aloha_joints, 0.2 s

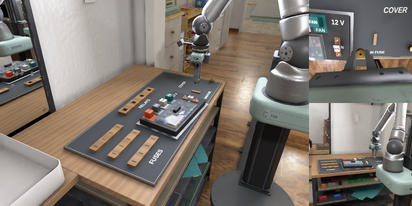R joints 135 23 47 136 -34 32 -155, 23 -348 110, -1 -1 -100, -100 -8 1, 22. Torso joints 481. Base. Camera 948 -71 521, -77 -41 -49, -47 88 0
[2.348, 0.409, 0.821, 2.365, -0.590, 0.563, -2.707, 0.20, 0.481, 0.000, 0.000, 0.000]

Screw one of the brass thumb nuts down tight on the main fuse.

[2.275, 0.390, 0.870, 2.408, -0.584, 0.551, -2.696, 0.00, 0.481, 0.000, 0.000, 0.000]
